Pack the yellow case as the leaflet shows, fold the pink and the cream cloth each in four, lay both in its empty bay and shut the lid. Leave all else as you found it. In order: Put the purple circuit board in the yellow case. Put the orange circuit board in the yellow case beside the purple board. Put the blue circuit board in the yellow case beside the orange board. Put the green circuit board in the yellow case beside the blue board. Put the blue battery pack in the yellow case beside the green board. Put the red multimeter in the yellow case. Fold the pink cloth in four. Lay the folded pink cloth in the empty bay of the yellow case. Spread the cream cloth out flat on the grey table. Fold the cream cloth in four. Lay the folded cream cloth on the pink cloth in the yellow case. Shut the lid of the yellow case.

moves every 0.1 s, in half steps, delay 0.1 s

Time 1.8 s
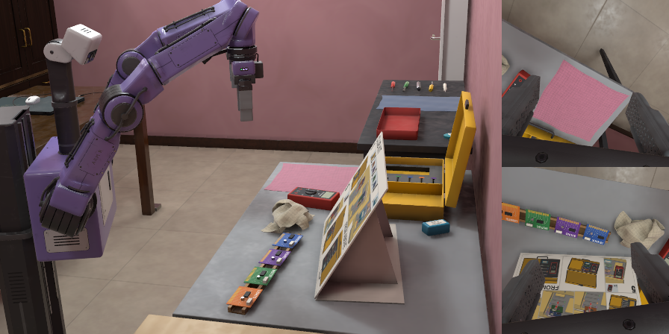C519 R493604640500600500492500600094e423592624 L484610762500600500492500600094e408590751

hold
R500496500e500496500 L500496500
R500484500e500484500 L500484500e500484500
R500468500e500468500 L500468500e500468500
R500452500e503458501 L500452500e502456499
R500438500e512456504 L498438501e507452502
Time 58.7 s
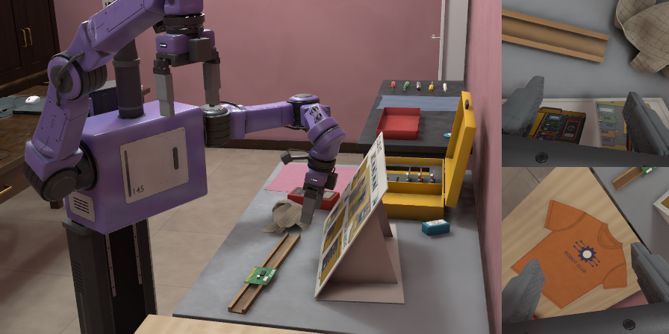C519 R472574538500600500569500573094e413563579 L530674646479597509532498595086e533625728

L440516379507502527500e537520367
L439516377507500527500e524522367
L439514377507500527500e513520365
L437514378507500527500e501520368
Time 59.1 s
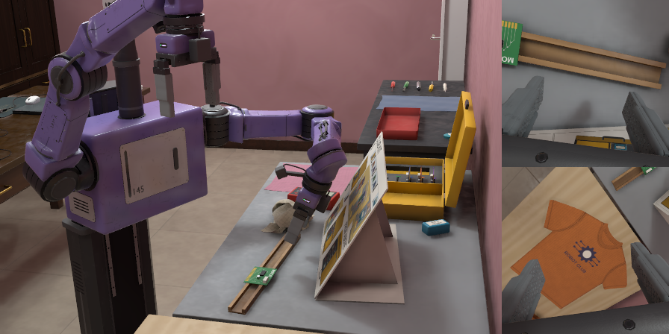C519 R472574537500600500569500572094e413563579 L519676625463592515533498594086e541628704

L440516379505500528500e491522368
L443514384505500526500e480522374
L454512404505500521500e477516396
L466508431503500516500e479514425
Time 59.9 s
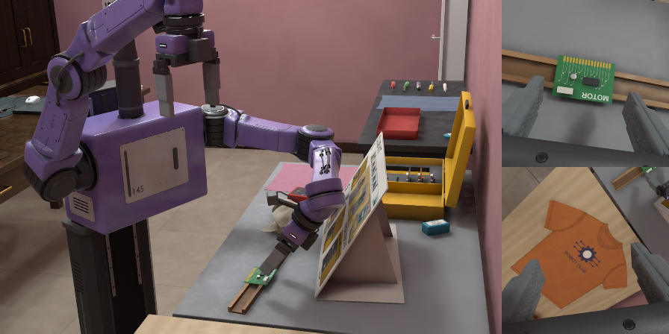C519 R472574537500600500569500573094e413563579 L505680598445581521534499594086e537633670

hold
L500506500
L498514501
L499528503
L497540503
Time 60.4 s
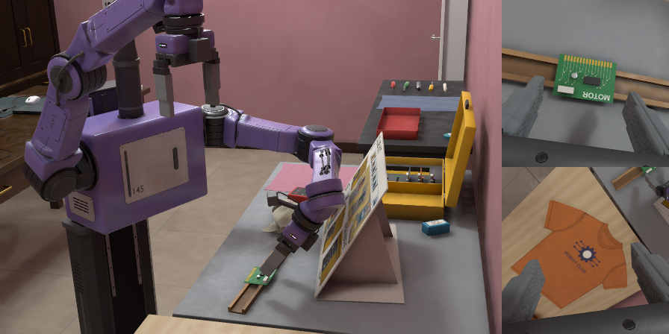C519 R472574537500600500569500573094e413563579 L505681598445581520534500594086e536633671

L497544503
L496540501
L498530501e496522499
L498520501
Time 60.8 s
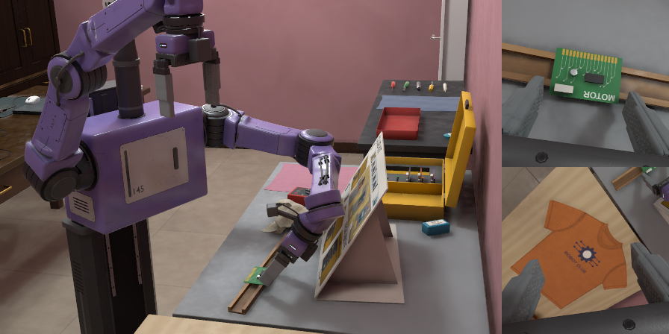C519 R472574537500600500569500572094e413563579 L504688598445581520534500594086e536636671

L498510501
hold
hold
L500500500500500500494
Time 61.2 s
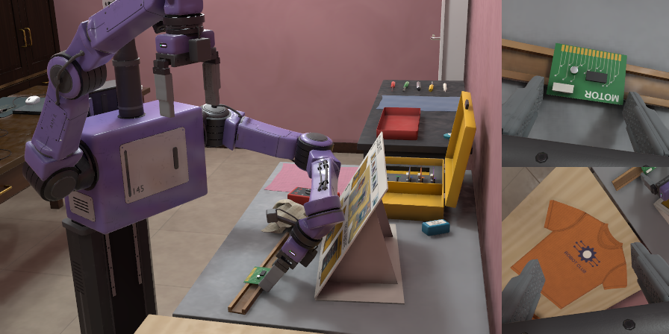C519 R472574537500600500569500573094e413563579 L504690598445581520534500594086e536639671

hold
L500500500500500500494
hold
L500500500500500500494
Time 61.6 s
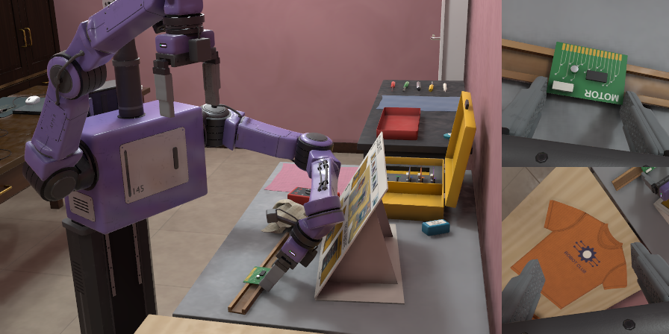C519 R472574537500600500569500573094e413563579 L504690598445581520534500594080e536639671

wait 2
L498488501
L498476501
L498458507
L501446516499500498500
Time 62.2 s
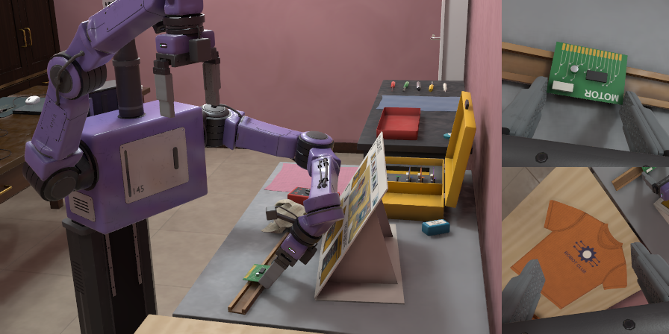C519 R472574537500600500569500573094e413563579 L504688598445581520534500594079e536637671

L514448542497500492500e519470549
L530458570495500485500e523476579
L546472596493498479500e523480610
L556480614492498477500e517480630
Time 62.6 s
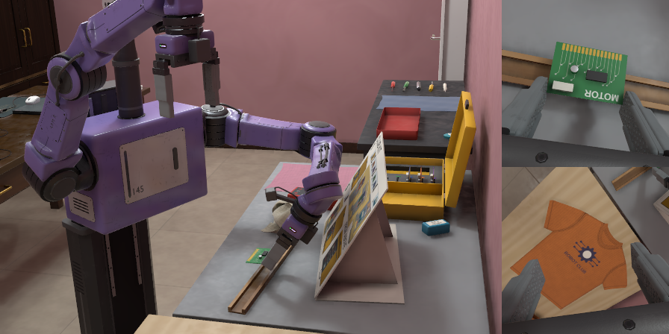C519 R472574537500600500569500572094e413563579 L507680606450585518534500594079e539633678

L561484623492498475500e507478637
L562486627493500473500e495478641
L562486627493498473500e483478641
L562486627493498473500e470480639
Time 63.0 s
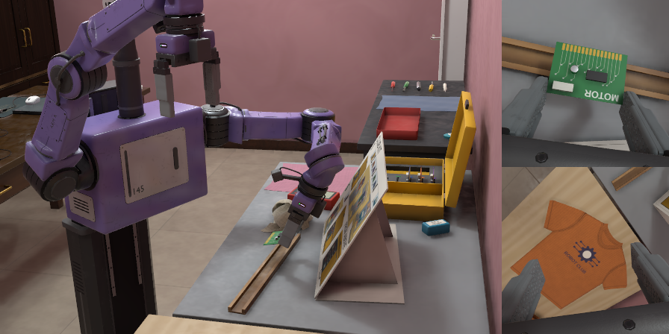C519 R472574538500600500569500572094e413563579 L517677627463592512533501595079e541629701

L565486628493498473500e457482639
L565486628493498473500
L563486629493498473500
L562484627493498473500
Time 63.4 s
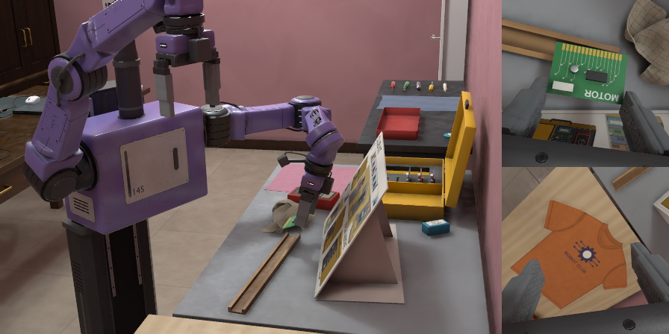C519 R472574537500600500569500573094e413563579 L528675649478597506531501595079e534626726

L562484627493498473500
L564484626493498473500
L565484628493498473500e386486598
L565484628493498473500
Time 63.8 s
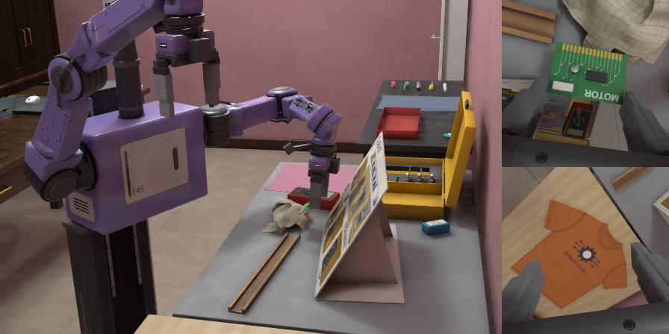C519 R472574537500600500569500573094e413563579 L539672670494600500530501595079e519623747

L567484627492498471500
L568484625492498469500
L573486621489498468500
L580488616489496468500
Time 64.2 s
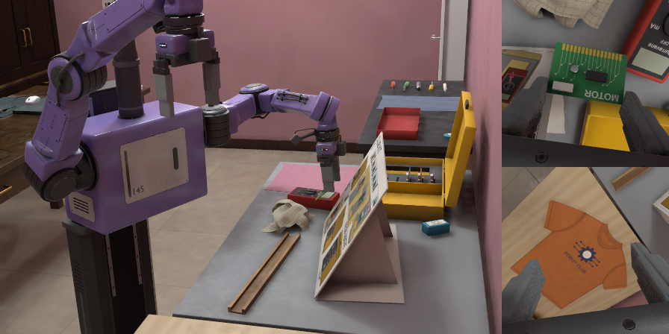C519 R472574538500600500569500572094e413563579 L551669692511599495529502596079e498623761

L587490612488496464500
L594490607489496462500
L599490604488496458500
L603490602487496456500e461566497
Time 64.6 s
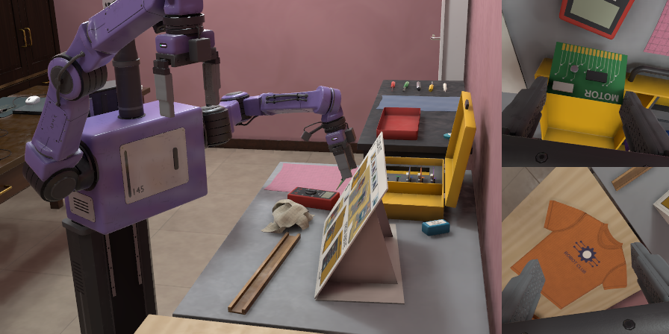C519 R472574538500600500569500572094e413563579 L567667711532594487528503596079e483629766

L605490602485496456500e472570493
L606490599485496456500e485568488
L606492593484496455500e497564484
L603492585486494454500e506562481
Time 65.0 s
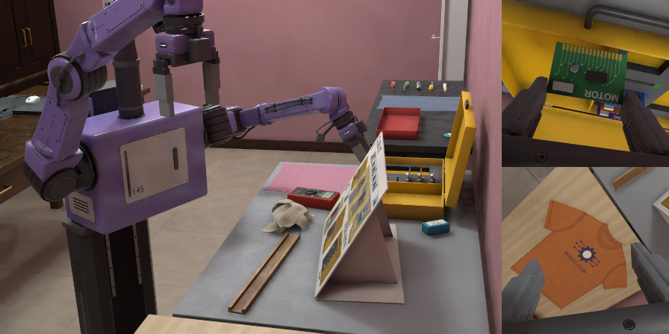C519 R472574538500600500569500573094e413563579 L585666728554582480527505596079e478640765

L597500574487494456500e512558479
L588506561488496460500e518554477
L569522540490496472500
L548532522494498481500
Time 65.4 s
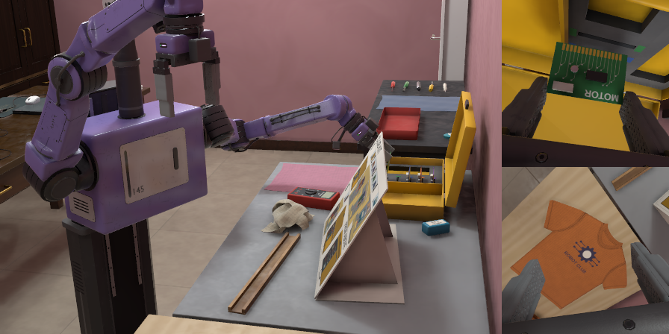C519 R472574538500600500569500573094e413563579 L601666741573564475527507596079e479650762

L528534507
L515528501
L508516497
hold
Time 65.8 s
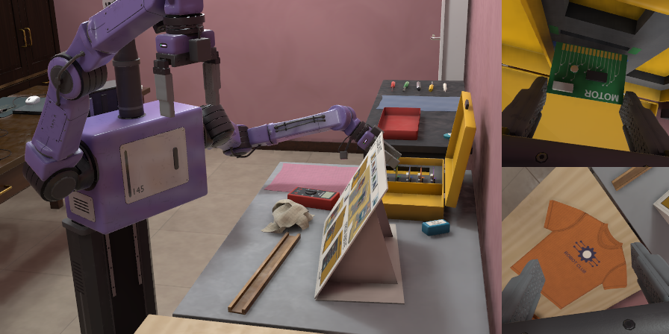C519 R472574538500600500569500572094e413563579 L606672743577559475526507596079e481654760

hold
hold
L500502500500498500500
L500504500497498499500
L500508500
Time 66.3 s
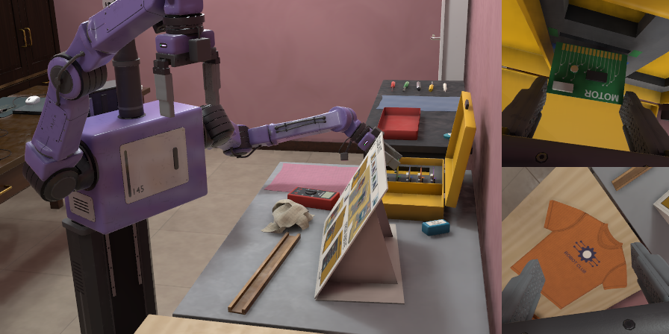C519 R472574538500600500569500572094e413563579 L606673742577559475526507596079e482654759

L500510500499498498500
L501510502
L501510504502500499500
L500510500508500499500
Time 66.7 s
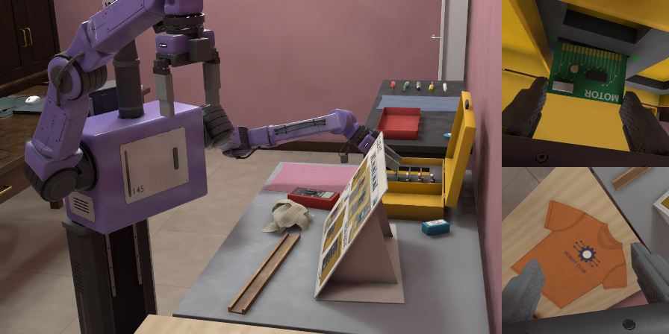C519 R472574538500600500569500573094e413563579 L607674743577558476525507597079e481655759

L499510496512500498500
L496512495511500496500
L497514497
L499514496502500499500e496510495
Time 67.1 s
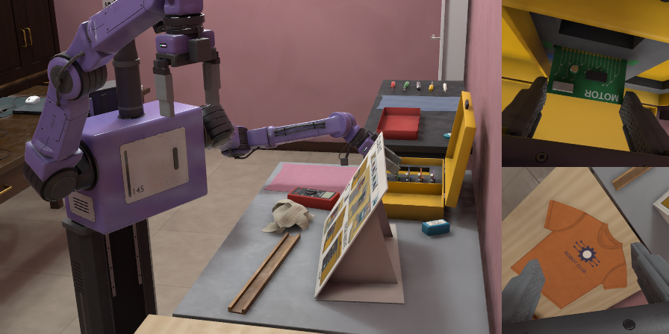C519 R472574537500600500569500572094e413563579 L606676742578559479525501597079e481655759

L499512498
L499508498
L500504500
hold
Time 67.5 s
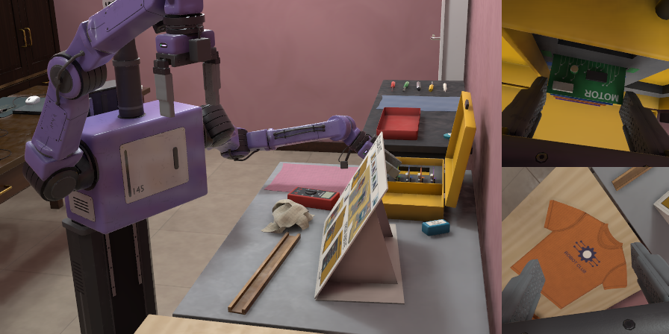C519 R472574537500600500569500573094e413563579 L606678742578559479525501597079e480656759

hold
L500500500500500500510
L500500500500500500507
hold
hold
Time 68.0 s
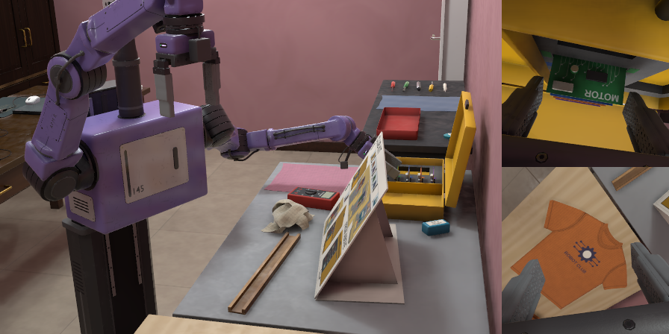C519 R472574538500600500569500573094e413563579 L606679742578559479525501597086e480657759

L496492501
L490482501
L480462503503500501500
L468442500503502503500
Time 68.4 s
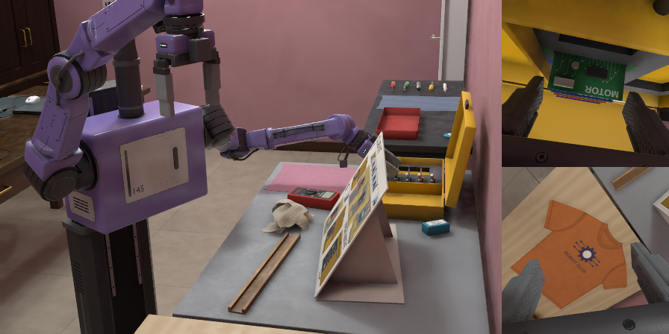C519 R472574538500600500569500573094e413563579 L605677742578559479525501597086e480656759

L456434490507506508500e481480513
L448440471512512515500e486470515
L441450452518516521500e493460517
L439460439524520526500
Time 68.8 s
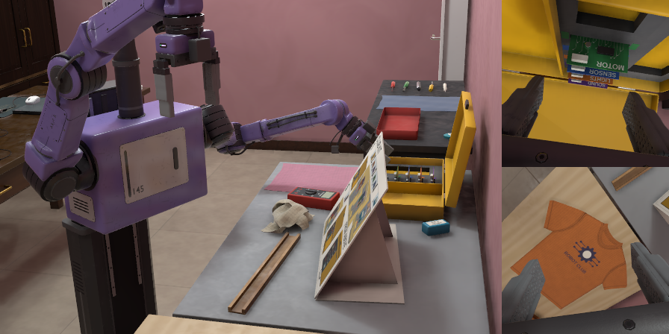C519 R472574538500600500569500572094e413563579 L598666740574564479529498596086e476653761

L437466433524522528500
L436466431525524530500
L434466432526524531500
L434466430527524531500
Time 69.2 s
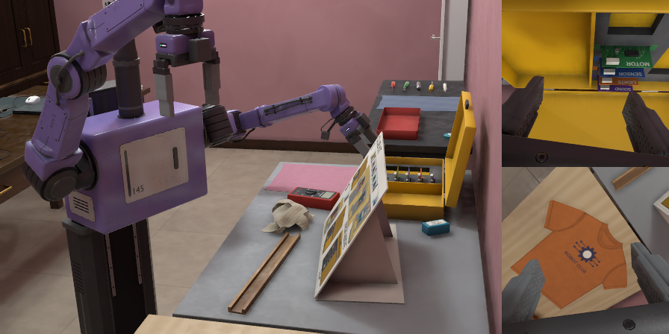C519 R472574537500600500569500573094e413563579 L587660729560578481542490590086e477643764

L432470430527526531500e537446504
L431472428525526530500e539452502
L427474428522528528497
L421480423522530528500
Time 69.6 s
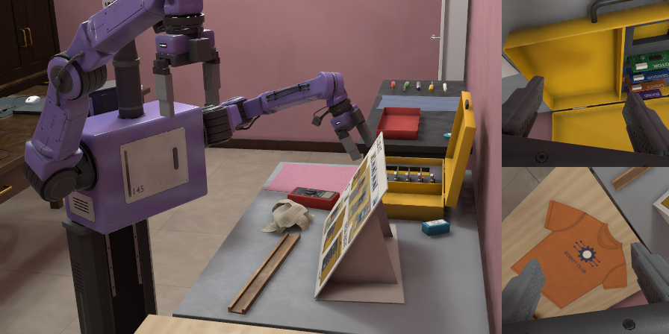C519 R472574538500600500569500572094e413563579 L575654717543589487557485581085e483634765

L416486421520532527500
L411492419517534526500
L406496416517536524500
L403500415515538525500
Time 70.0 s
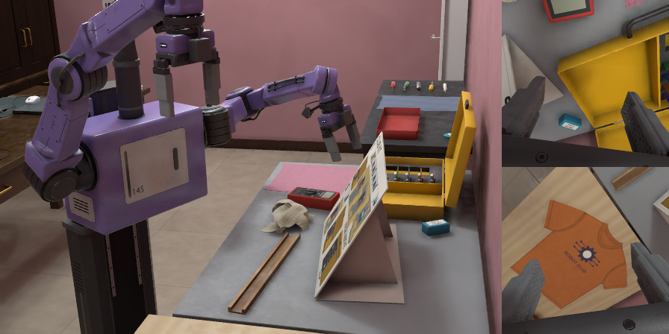C519 R472574537500600500569500573094e413563579 L560652703527596491573485567083e488626765

L403500415514538523500
L404500417514536523500
L416500427513532521500
L434500444510526516500
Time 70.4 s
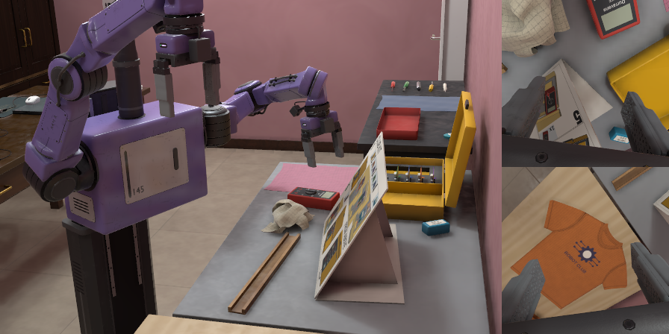C519 R472574538500600500569500573094e413563579 L544652689513599496587490548083e495621762

L458500464506518511500
L479500482
hold
L497500499499500503500
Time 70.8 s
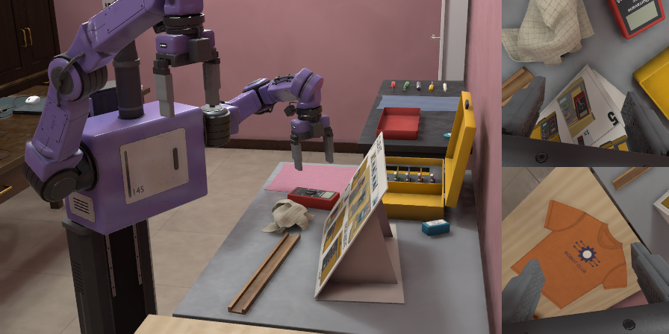C519 R472574537500600500569500573094e413563579 L537652683507600499592494539083e502619759

hold
hold
B497500502
B490500506
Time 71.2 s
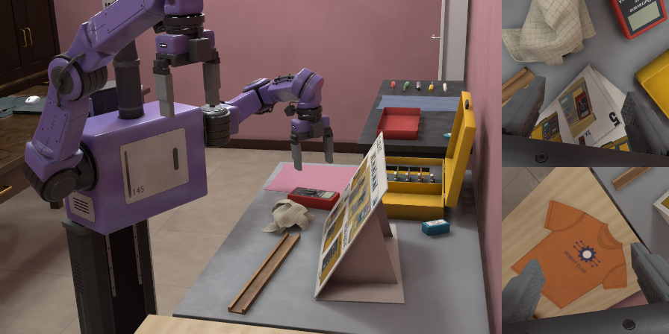C519 R472574537500600500569500573094e413563579 L537652683506600498592495539083e502619759

B479500513
B468499521
B457499527
B449499531
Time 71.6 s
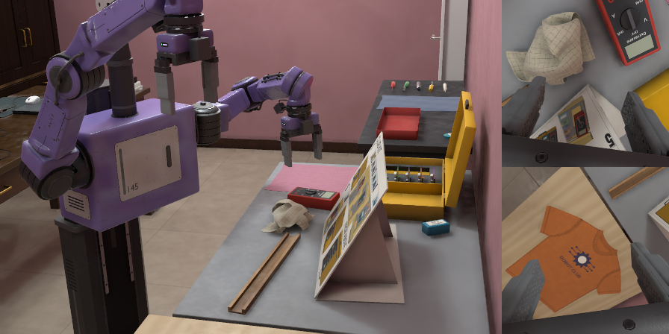C519 R470575547500600500565500576094e410563584 L528652696506600499590495543083e493619768

R497496503 B443498535
R498498501 B438498540
R501500502 B434498540
B433498540
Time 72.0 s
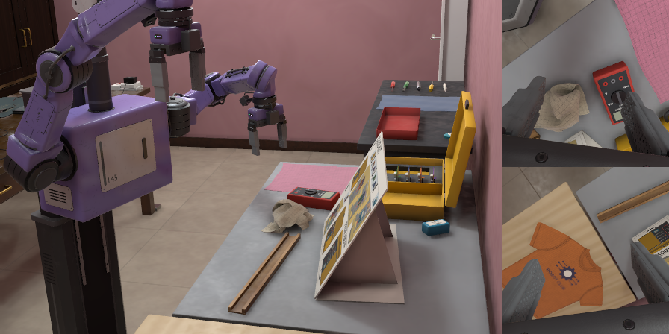C519 R463574571500600500557500582094e400563600 L504652725507600499585495553083e462619791

L496498501 B434497542
B437497540
B442498535
B449498529
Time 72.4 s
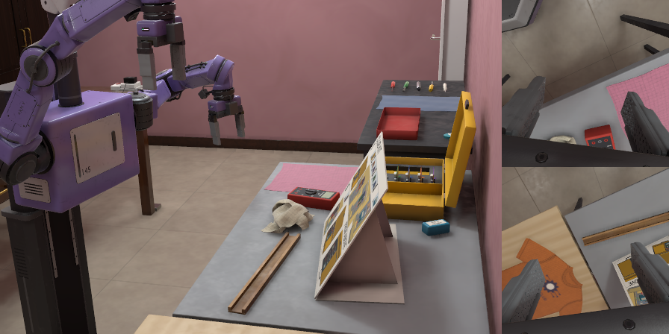C519 R452574597500600500546500589094e386563618 L473652754507600500578495563083e423619815

B458499526
R502502495 B467499520
L505502496 B477499513
B488500507
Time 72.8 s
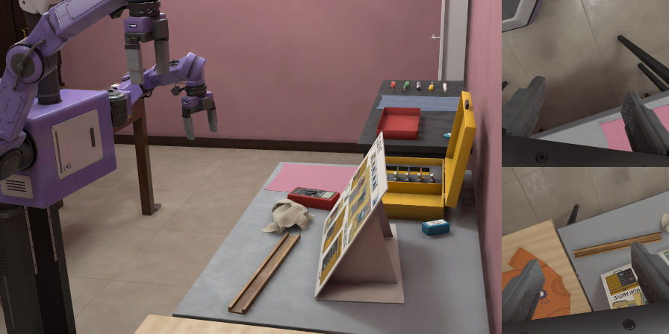C519 R443574611500600500539500592094e375563628 L453652770507600500573495568083e397619828

B500500505
B510500514
B520500529
B528501544
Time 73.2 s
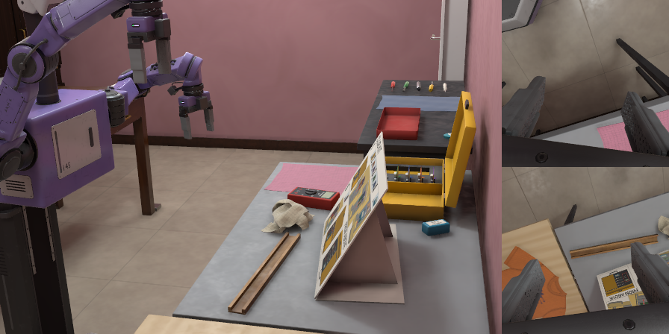C519 R447574612500600500537500593094e376563629 L453652772507600501571494570083e393619829

R506502504 L503502503 B536502556
L501502504 B542502564
B547503568
B549503573
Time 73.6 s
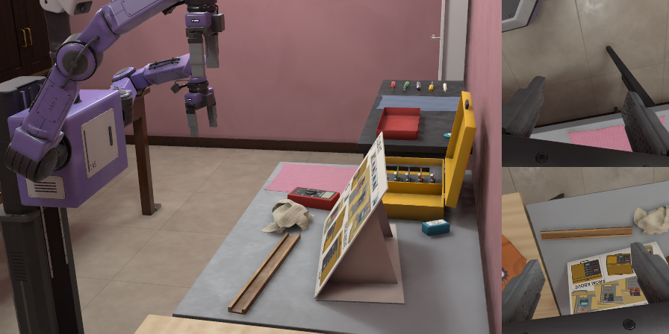C519 R477574626500600500521500598094e402563630 L456652784507600502558495581083e387619831

R503500501 B551503575
R499498504 L499500503 B550503574
B548503572
B543503565
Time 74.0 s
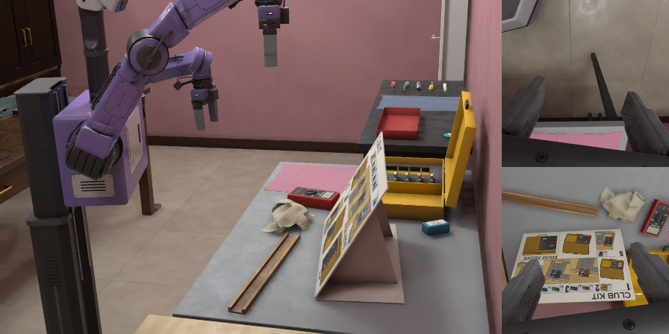C519 R513574652500600500498500600094e438564639 L457652801506600503539495592083e380619831

B537502555
B529502543
R494498496 L497498499 B521501530
L499498498 B512501516
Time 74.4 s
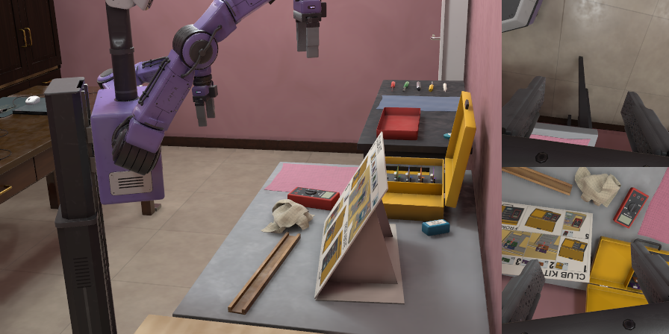C519 R534574674500600500483500598094e464563651 L455652813505600504524495597083e374619830

R496498493 L501498496 B506501503
B509501492
B520500481
B532500471
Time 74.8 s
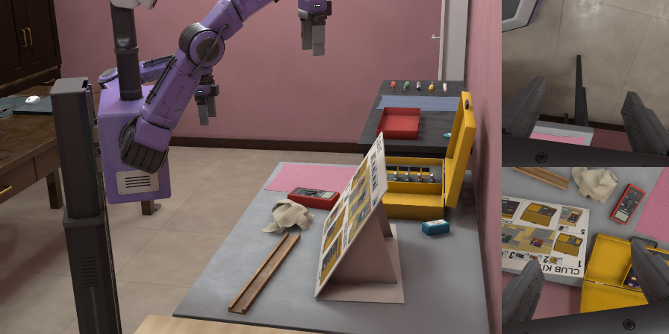C519 R537574675501600500482500598094e469563653 L458652813506600504523495597083e376619830

R515506499 B543499463
B552499456
L504500499 B558498450
B562497446
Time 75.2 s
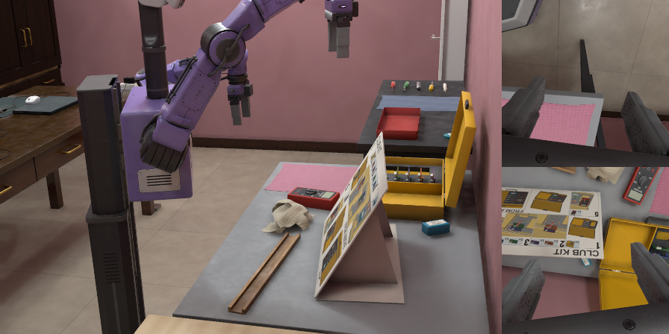C519 R554574663500600500493500600094e481563648 L491652809506600503534495594083e406619835

L501500497 B565497444
B566497446
B564497446
R499500498 B559497448
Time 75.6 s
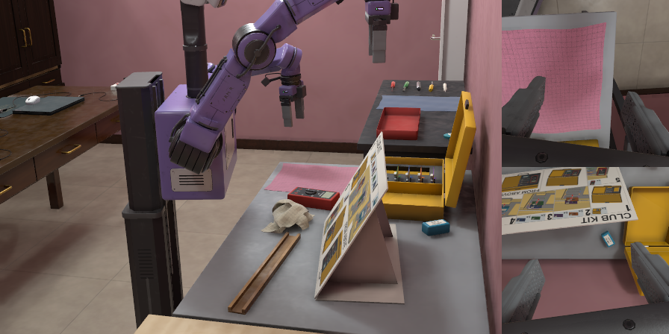C519 R573574641500600500510500600094e500563639 L535652796506600502549495587083e455619835

B553497455
B546498462
B537499471
B526499479
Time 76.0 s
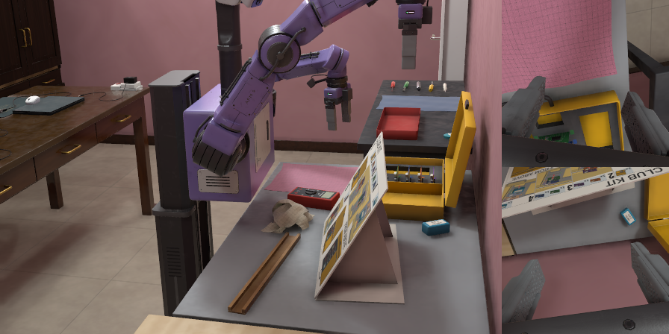C519 R586574622500600500523500597094e513563629 L569652780506600502560495580083e497619830

B515499487
R493496504 L492496503
hold
L495498504
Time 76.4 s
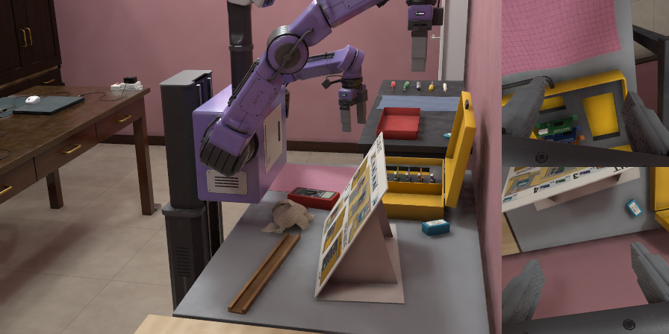C519 R589574617500600500526500597094e518563625 L577652776506600502562495578083e510619826

hold
hold
hold
hold
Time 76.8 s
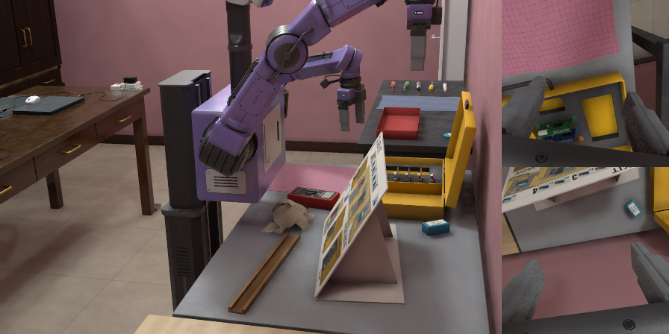C519 R589574617500600500526500597094e518563626 L576652776507600501562495578083e509619827

hold
hold
hold
hold
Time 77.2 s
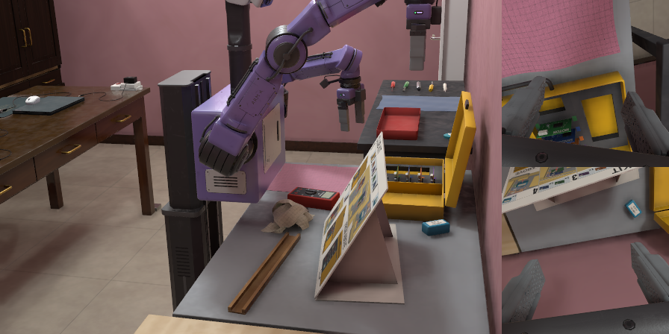C519 R589574618500600500526500597094e518563626 L576652776507600501562495578083e509619827

hold
L503502484500502500500 B500500500
L511508464500506500500
L521514432501510502500
